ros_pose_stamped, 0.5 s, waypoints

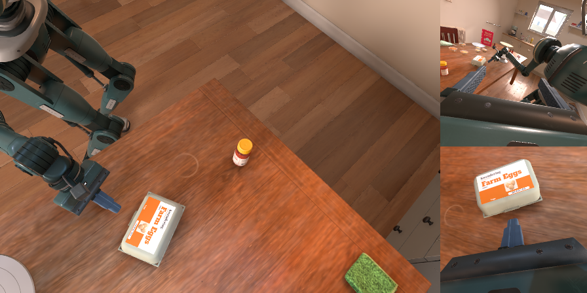R 357 -548 70, 57 -23 -79, -38 -92 0, 0. L 394 85 361, -35 -93 -8, -93 34 11, 110. Camera 562 -708 766, 5 45 -89, 99 6 9
right_pose: {position: {x: 0.3573, y: -0.5478, z: 0.0703}, orientation: {x: 0.928, y: -0.186, z: 0.317, w: 0.062}}
right_gripper: {position: 0.0000}
left_pose: {position: {x: 0.3938, y: 0.0850, z: 0.3609}, orientation: {x: 0.452, y: -0.581, z: 0.355, w: 0.577}}
left_gripper: {position: 0.1100}

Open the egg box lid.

right_pose: {position: {x: 0.3836, y: -0.5640, z: 0.0367}, orientation: {x: 0.928, y: -0.186, z: 0.318, w: 0.062}}
left_pose: {position: {x: 0.3938, y: 0.0849, z: 0.3608}, orientation: {x: 0.452, y: -0.581, z: 0.355, w: 0.577}}
